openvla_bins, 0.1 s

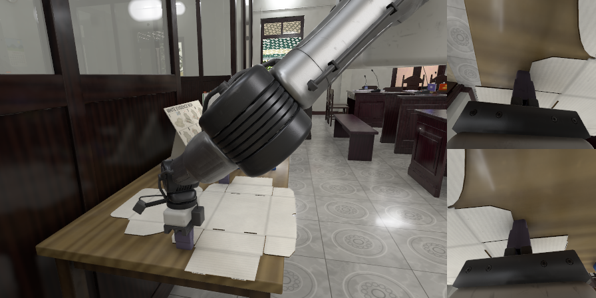R 2 120 1035, 3 97 26, 22 -26 94, 0. L -92 224 652, 3 97 25, 25 -25 94, 0. Base. Camera 1172, -3 -97 -26

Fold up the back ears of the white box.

127 126 127 124 126 136 0 127 126 127 135 128 133 3 128 128 128
